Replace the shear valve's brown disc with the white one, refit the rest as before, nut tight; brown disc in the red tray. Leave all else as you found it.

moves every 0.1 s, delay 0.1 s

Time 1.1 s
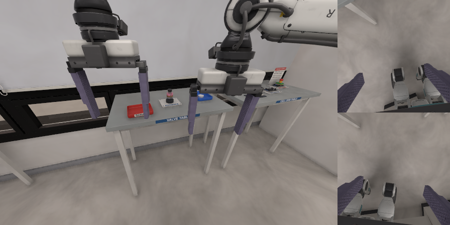C531 R533555315500600500600500499128e596499276 L467541316500600500600500499128e409487270

hold
B501500495
B504500481
R501500500 B508500464
L502500501 B512499450
B514499441
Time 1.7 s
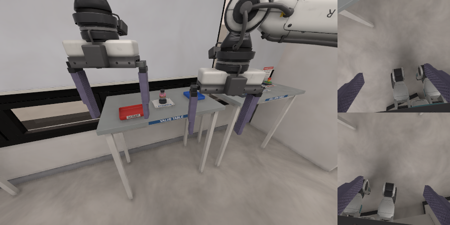C531 R534554315500600500600500499128e595499277 L467541316500600500600500499128e408487267

R501500500 B514499437
B514500439
B512500447
B509499460
B505499477
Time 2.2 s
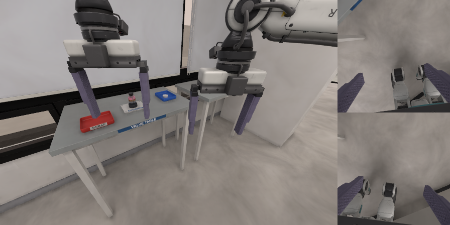C531 R534555315500600500600500499128e596499277 L468541316500600500600500499128e409486268

R499500500 B503500492
L498500499 B507500500
B516500502
B527500501
B536500500
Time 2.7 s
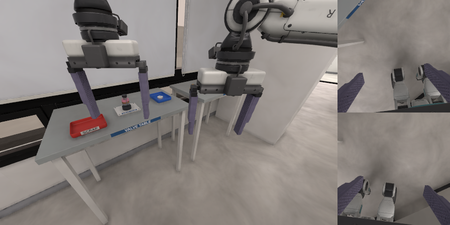C531 R533554315500600500600500499128e597499275 L467541316500600500600500499128e409487269

B544500499
B551500499
B557500500
B562500500
B565500500
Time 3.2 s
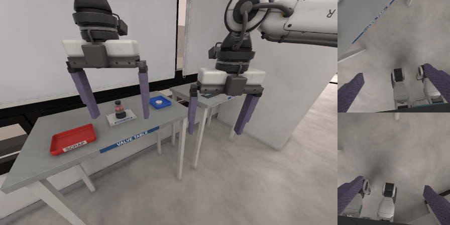C531 R533555315500600500600500499128e596499273 L467541316500600500600500499128e409487266

B566500500
B566500500
L500500500 B565500500
B562500500
B558500500
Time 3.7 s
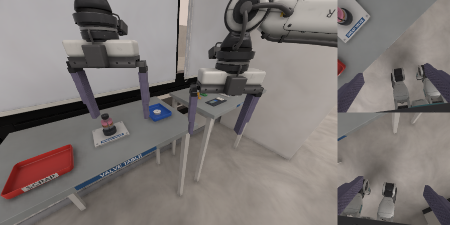C531 R533555315500600500600500499128e596499272 L467541316500600500600500499128e409487266

B553500500
B546500500
B539500500
B530500500
B521500500
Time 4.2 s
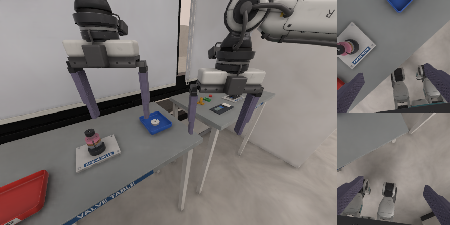C531 R533555315500600500600500499128e596499274 L467541316500600500600500499128e409487268

B511500500
B504500502
B502500511
B505500524
R499500501 B508501537
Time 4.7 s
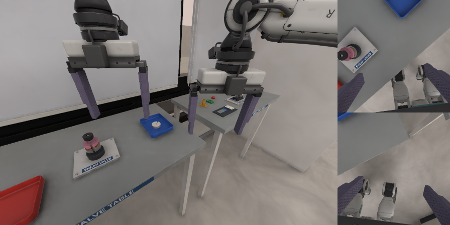C531 R533555315500600500600500499128e597499275 L467541316500600500600500499128e410487271

B511501548
R498500500 L498500500 B514501558
B516500565
B516501570
B517501572
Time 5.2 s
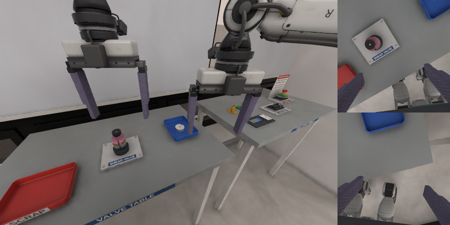C531 R533555315500600500600500499128e598499272 L467541316500600500600500499128e411487271

B517501573
L500500500 B516501570
B515501565
B513501558
B511501549
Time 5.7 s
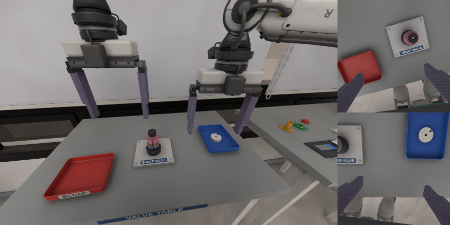C531 R533555315500600500600500499128e598499273 L467541316500600500600500499128e410487271

B508500539
R501500500 B506500526
L501500500 B503500513
R502500500 L502500500
R501500499
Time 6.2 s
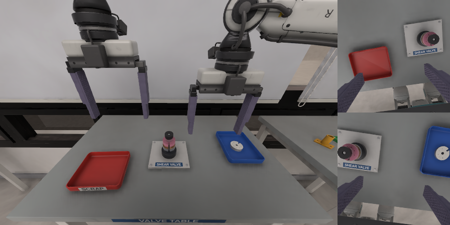C531 R533555315500600500600500499128e596499276 L467541316500600500600500499128e409487270

hold
hold
R498500501500501500460 L498501500500500500460
R492501503500508500460 L492504500500500500460
R484503506500515500460 L482509500500500500460
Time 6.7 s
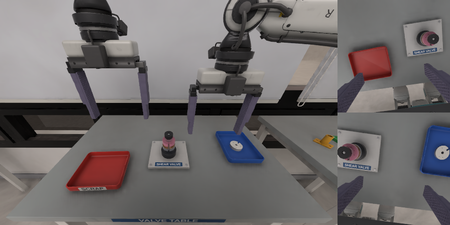C531 R533555316500600500600500496128e596499276 L467542316500600500600500499128e409487270

R473504511500518500460 L470515500
R464505515500519500460 L462519500500500500460
R460506516500519500467e459495513 L459520500500500500460e470514488
R459506517500519500500e457496512 L461519500e473514487
R460505516501518500500 L469514500e479512491
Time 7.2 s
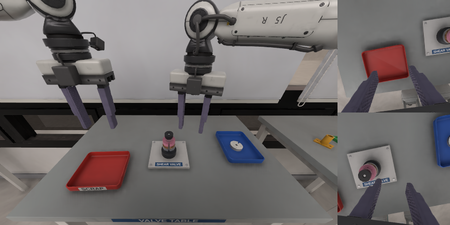C531 R515557323500600499592500462052e581496282 L449551316500600500600500499065e395493266

R464505514501518500500 L479510500e487509494
R472504512501518501500 L490506500
R482503508501517501500
R491501504500511501500
hold
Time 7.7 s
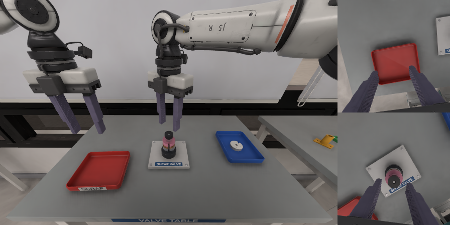C531 R500559329500600500575500434052e562497286 L441555316500600500600500499065e388497262

hold
hold
R500500500501521500496
R500500500501543499500
R500500500500550499500e493489492
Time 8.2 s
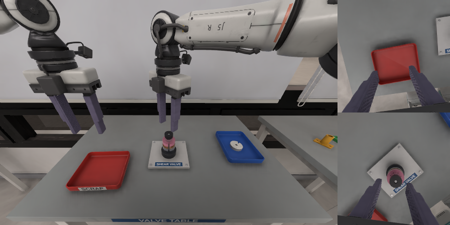C531 R500559329500600500557500418052e561497286 L441555316500600500600500499065e389497263

R500500500500550500500
R500499500500550501500
R500500500500550500500 L500500500
R500500500500550500500e493490491
R500500500501550500500
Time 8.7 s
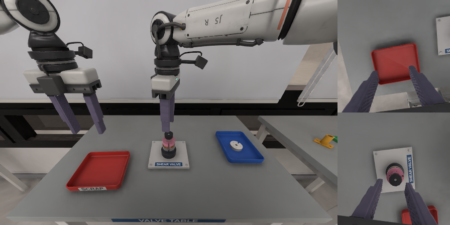C531 R499559329500600500464500407048e558492282 L441555316500600500600500499065e389497263

R501500500500551500500
R500501500500548500500
R501506499500534500500
R502512497500520500500
R501517498501515500500e504502503
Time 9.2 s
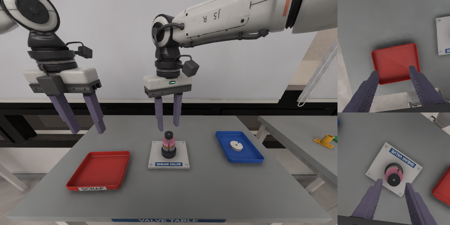C531 R500561329500600500408500461048e555488278 L441555316500600500600500499065e389497263

R501520499501513500500
R500518499500507500500
R500514499
R500509500
R500504500
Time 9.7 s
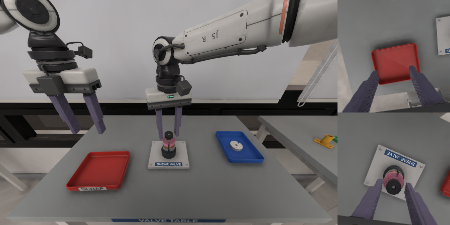C531 R500570328500600500403500475048e556489280 L441555316500600500600500499065e389497263

R500501500
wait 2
R500500500500500500460
R500500500500500500460
R500500500500500500460
hold
R500500500500500500469
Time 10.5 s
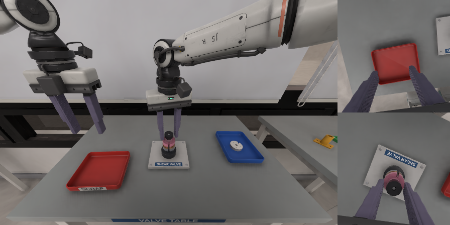C531 R500571328500600500403500475031e556489280 L441555316500600500600500499065e389497263

hold
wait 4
R500500500500478500500
R500500500500455500500
R500500501500448500500
R500500501500447500500e507510508
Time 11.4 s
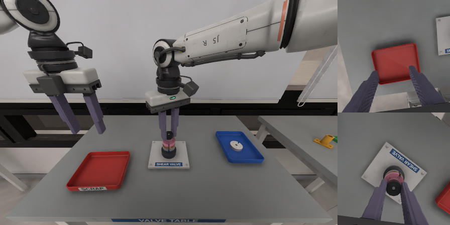C531 R500571328500600500417500444029e558492282 L441555316500600500600500499065e389497263

R500500501500447500500
R500500500500447500500
R500500500500447499500
R500499500500447499500e504510507
R500500501500448499500
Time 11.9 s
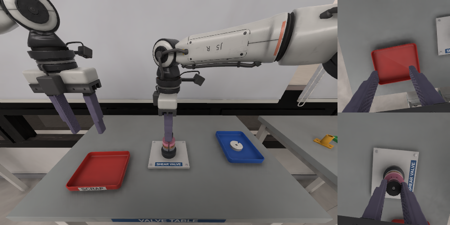C531 R500571328500600500504500400029e563498287 L441554316500600500600500499065e389497263

R500500501500448499500
R500500501500447499500e502508505
R500500500500447499500
R500500500500447499500
R500499500500447499500
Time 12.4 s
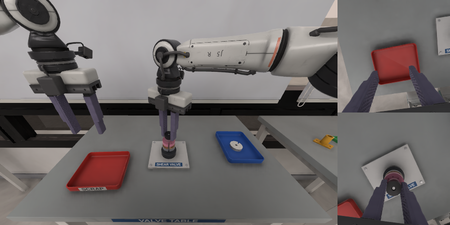C531 R500571328500600500587500451029e565504290 L441555316500600500600500499065e389497263

R500499501500447499500e500508503
R500499501500448499500
R500499501500448499500
R500499501500451499500
R500499501500470499500
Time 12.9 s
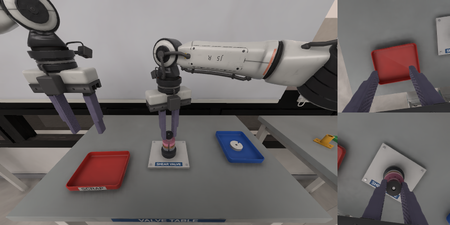C531 R500571328500600500588500548029e566509293 L441554316500600500600500499065e389497263

R500499501500490499500
hold
hold
R500500501500500499512
hold
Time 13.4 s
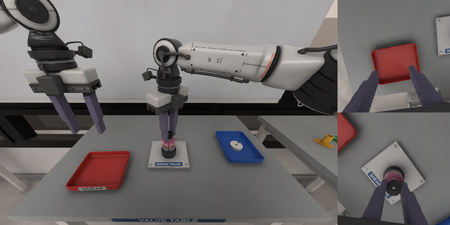C531 R500571328500600500572500570029e566511293 L441554316500600500600500499065e389497263

hold
hold
R500500499
hold
R500500499500504500500e500495498
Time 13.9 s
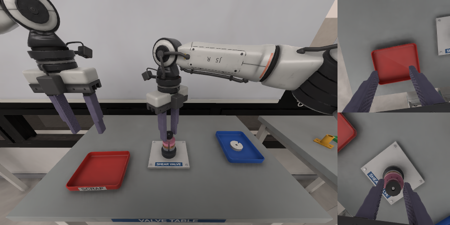C531 R500570328500600500572500570041e566511293 L441554316500600500600500499065e389497263

R500500500500523500500
R500500500501543500500
R500500500500552500500
R500500500500553501500e498489495
R500500500500553500500
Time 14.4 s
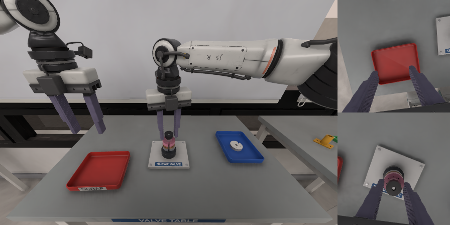C531 R500571328500600500599500512041e566508292 L441555316500600500600500499065e389497263

R500500499500554500500
R500500500500554500500
R500500500500553500500
R500500500501553500500e496488493
R500500500501553500500
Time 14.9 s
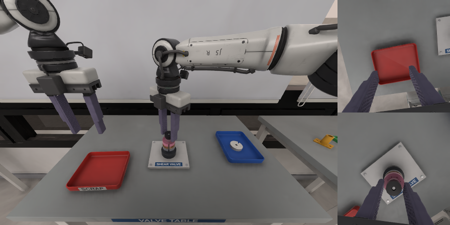C531 R500571328501600500561500421041e564502289 L441555316500600500600500499065e389497263

R500499500500553501500
R500500501500554501500e495488493
R500500500500554500500
R500499500501553500500
R500500500501553500500
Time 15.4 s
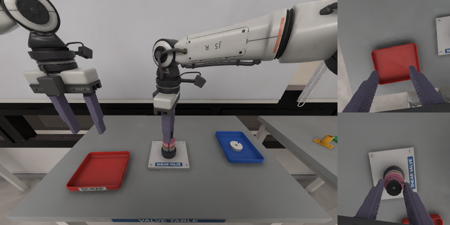C531 R500571328500600500463500407041e561496285 L441555316500600500600500499065e389497263

R500500500500553500500e490489491
R500500500500553500500
R500500500500553500500
R500500500500553500500e495494494
R500500500501553500500e499498498
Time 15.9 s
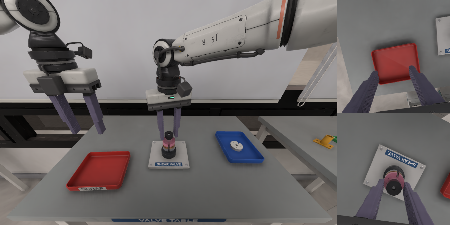C531 R500571328500600500401500483041e556490281 L441555316500600500600500499065e389497263

R500500500501553500500
R500500500500553500500e499499499
R500499500500554500500e502502502
R500500501500554500500e502502501
R500500500500553500500e500500500
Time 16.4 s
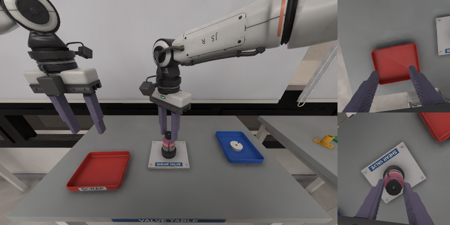C531 R500571328500600500435500576041e556489280 L441555316500600500600500499065e389497263

R500500499500553500500e500499499
R500500500501553500500e498497497
R500500500500550500500
R500500500500531500500
R500500500500510500500
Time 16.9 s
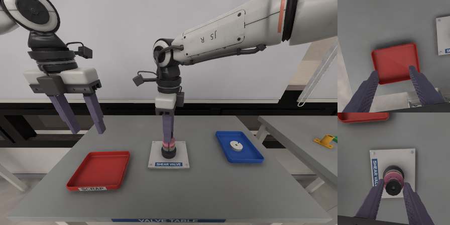C531 R500571328500600500524500597041e555488279 L441555316500600500600500499065e389497263

hold
R500500500500500500460
hold
hold
hold
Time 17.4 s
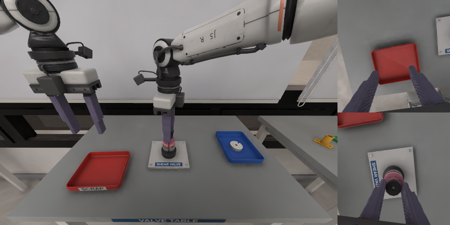C531 R500571328500600500528500596031e554488278 L441555316500600500600500499065e389497263

R500500501500496500500
R500499501500477500500
R500499501500457500500
R500498501500448500500
R500498501500446500500
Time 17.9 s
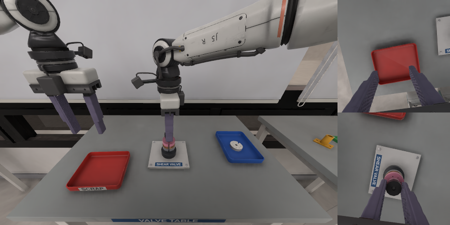C531 R500571328500600500484500599031e556490280 L441555316500600500600500499065e389497263

R500498500500446500500
R500498500500447500500
R500498500499447500500
R500498500499447500500e504509507
R500498500500447500500
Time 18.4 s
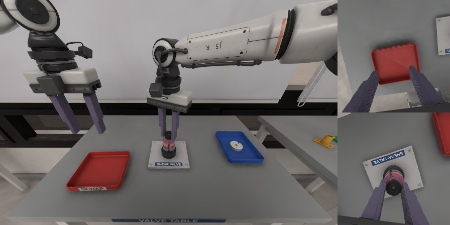C531 R500571328500600500407500537031e562496285 L441555316500600500600500499065e389497263

R500498500500446500500
R500498500500446500500
R500498500500447499500
R500498500500447499500
R500498500500447500500
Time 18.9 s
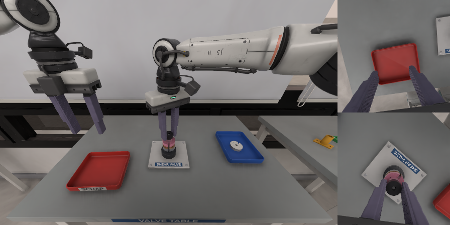C531 R500571328500600500421500439031e564502289 L441555316500600500600500499065e389497263

R500498500500447500500e501506503
R500498500500446499500
R500498501500446499500
R500498501500447500500
R500498501500447500500
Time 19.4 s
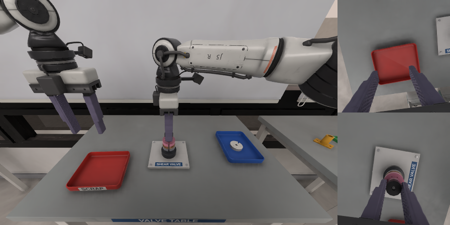C531 R500570328500600500511500401031e566507292 L441555316500600500600500499065e389497263

R500498501500447500500
R500498501500447500500
R500498501500446500500
R500498501500446499500e498504502
R500498501500447499500
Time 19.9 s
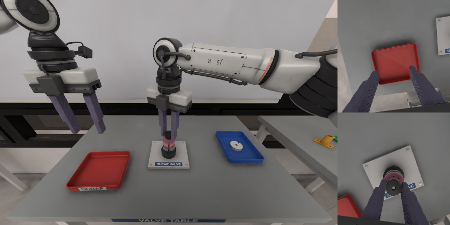C531 R500570328500600501591500458031e567513294 L441555316500600500600500499065e389497263

R500498501500447499500
R500498501500446499500
R500498501500446499500
R500498501500451499500
R500498501500470500500
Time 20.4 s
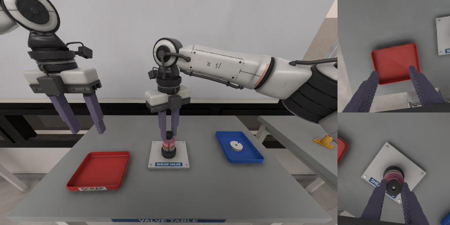C531 R500570328500600500583500556031e567517296 L441555316500600500600500499065e389497263

R500498501500489500500
hold
hold
R500498501500501500510
hold
hold
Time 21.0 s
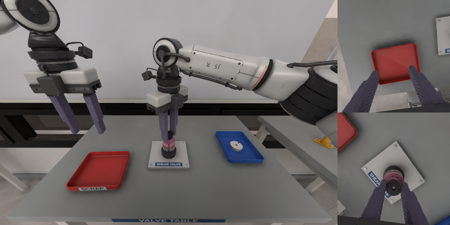C531 R500570328500600500572500570031e566518296 L441555316500600500600500499065e389497263

hold
R499501499500504500500
R499501499500523500500e500494498
R500500499500543500500
R500500499500552500500
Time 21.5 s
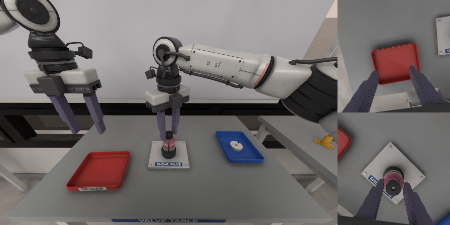C531 R500570328500600500587500550041e566516296 L441555316500600500600500499065e389497263

R500501500500553500500
R500501500500553500500
R500500500500553500500
R500500500500553500500e501490495
R500500500500554500500
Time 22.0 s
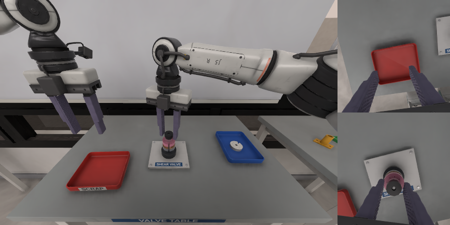C531 R500570328500600500588500452041e566513294 L441555316500600500600500499065e389497263

R500500500500554501500
R500500500501553501500
R500500500500553500500
R500500500500553500500
R500500500500553500500e498489494
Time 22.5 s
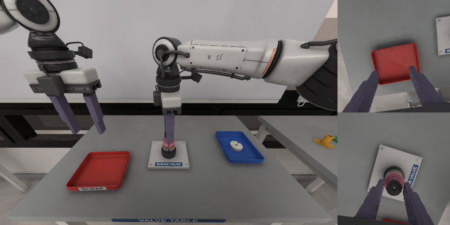C531 R500570328500600500504500400041e566508292 L441555316500600500600500499065e389497263

R500500500500553500500
R500500500501554500500
R500500500501554500500
R500500500500553500500
R500500500500553501500e496488494
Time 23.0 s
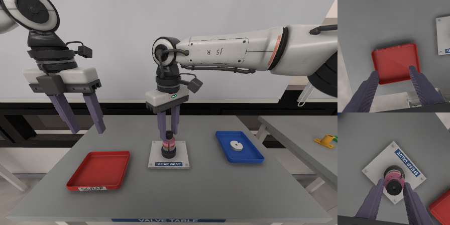C531 R500570328500600500416501445041e564503290 L441554316500600500600500499065e389497263

R500500500501553500500
R500500499500553500500
R500500500500553500500
R500500501500553500500
R500500500501554500500
